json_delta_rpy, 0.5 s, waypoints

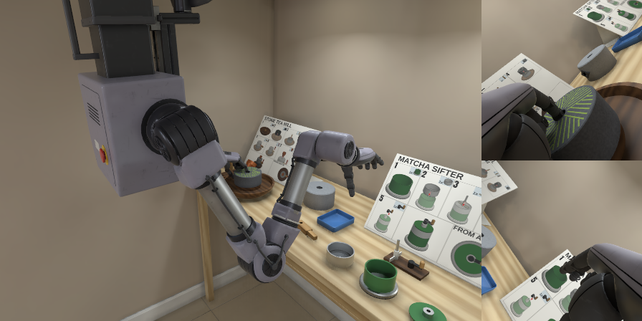R 543 -280 287, 40 -4 -92, 87 35 36, 96, tips 15 -12 123, 26 105 124, 5 106 125, -16 106 122, -40 102 103. L 545 353 77, 37 -15 -92, -76 51 -40, 35, tips 4 -12 123, 23 -79 126, 5 -45 63, -12 -43 55, -28 -40 51. Base. Camera -211 -803 688, 51 78 -36, 83 -56 -3

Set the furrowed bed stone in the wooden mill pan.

{"right": {"position": {"x": 0.3, "y": 0.3, "z": 0.3}, "rotation": {"roll": 0.1, "pitch": -0.1, "yaw": 0.1}, "thumb": {"thumb_x": 0.0, "thumb_y": 0.1, "thumb_z": 0.0}, "index": {"index_x": 0.0, "index_y": -0.1, "index_z": 0.0}, "middle": {"middle_x": 0.0, "middle_y": -0.1, "middle_z": 0.0}, "ring": {"ring_x": 0.0, "ring_y": -0.1, "ring_z": 0.0}, "little": {"little_x": 0.0, "little_y": -0.1, "little_z": 0.0}}, "left": {"position": {"x": -0.6, "y": 0.8, "z": 21.7}, "rotation": {"roll": -0.3, "pitch": -0.1, "yaw": 0.0}, "grip": 0.48, "thumb": {"thumb_x": 8.4, "thumb_y": 7.7, "thumb_z": 0.5}, "index": {"index_x": 1.1, "index_y": -10.5, "index_z": 0.0}, "middle": {"middle_x": 0.0, "middle_y": 1.5, "middle_z": 6.1}, "ring": {"ring_x": 0.0, "ring_y": 1.5, "ring_z": 5.1}, "little": {"little_x": 0.0, "little_y": 1.0, "little_z": 4.0}}}
